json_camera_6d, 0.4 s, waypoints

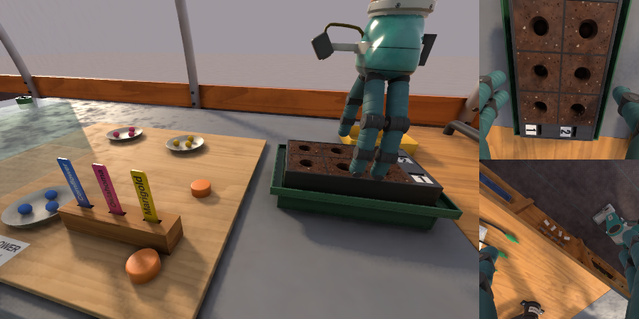R 516 79 -180, 0 88 48, -89 22 -40, 126, tips 0 -75 146, 12 74 147, -12 74 147. L 161 -23 298, -5 88 47, 21 -45 87, 113, tips 0 67 146, 12 -64 147, -12 -63 147. Base. Head 18 29. Camera 207, 0 -88 -48
{"right": {"position": [0.516, 0.079, -0.180], "rotation": [0.457, 0.426, -0.781, -0.890, 0.218, -0.401], "gripper": 0.126, "thumb": [0.000, -0.075, 0.146], "index": [0.012, 0.074, 0.147], "middle": [-0.012, 0.074, 0.147]}, "left": {"position": [0.161, -0.023, 0.298], "rotation": [-0.976, -0.140, 0.165, 0.211, -0.449, 0.868], "gripper": 0.113, "thumb": [0.000, 0.067, 0.146], "index": [0.012, -0.064, 0.147], "middle": [-0.012, -0.063, 0.147]}, "base": [0.000, 0.000, 0.000], "head": [0.318, 0.498]}

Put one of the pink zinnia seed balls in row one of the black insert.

{"right": {"position": [0.516, 0.079, -0.179], "rotation": [0.457, 0.426, -0.781, -0.890, 0.218, -0.401], "gripper": 0.126, "thumb": [0.000, -0.075, 0.146], "index": [0.012, 0.074, 0.147], "middle": [-0.012, 0.074, 0.147]}, "left": {"position": [0.026, -0.093, 0.330], "rotation": [-0.918, -0.218, 0.332, 0.395, -0.422, 0.816], "gripper": 0.122, "thumb": [0.000, 0.070, 0.146], "index": [0.012, -0.069, 0.146], "middle": [-0.012, -0.069, 0.147]}, "base": [0.000, 0.000, 0.000], "head": [0.316, 0.497]}
